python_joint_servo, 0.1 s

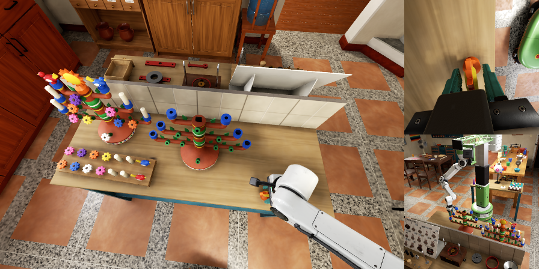R joints 64 54 -131 113 39 -75 142, 671 12 45, 0 0 -100, -95 -30 0, 40. Torso joints 599. Base. Head 20 63. Camera 502 217 720, 43 16 -89, 35 -94 0
arm.servo_j([1.120, 0.949, -2.287, 1.970, 0.688, -1.307, 2.485])
arm.gripper.move(0.040)
torso.move(0.599)
base.move(0.000, 0.000, 0.000)
head.move(0.352, 1.100)

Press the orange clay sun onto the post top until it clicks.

arm.servo_j([1.120, 0.947, -2.289, 1.965, 0.685, -1.303, 2.483])
arm.gripper.move(0.009)
